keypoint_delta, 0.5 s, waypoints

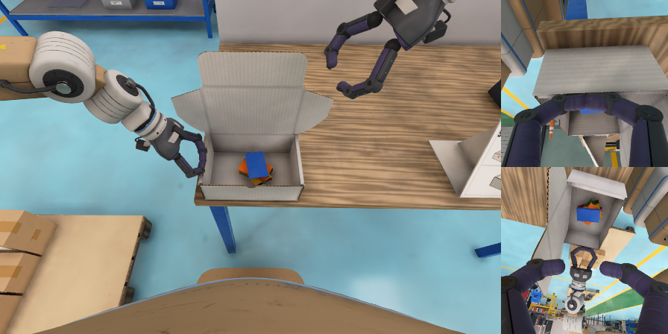R 137 234 321, -51 86 2, 14 10 -98, 38, tips 0 -30 130, 0 25 130. L -110 454 297, 51 86 0, 1 -1 100, 0, tips 0 7 127, 0 -4 127. Base. Head 0 57. Camera 536, 0 84 54, 100 0 0

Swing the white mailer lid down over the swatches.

R469473531502504478485490510t500508500i500491500 L499507498499501504499500495t500487495i500519490 B500500500
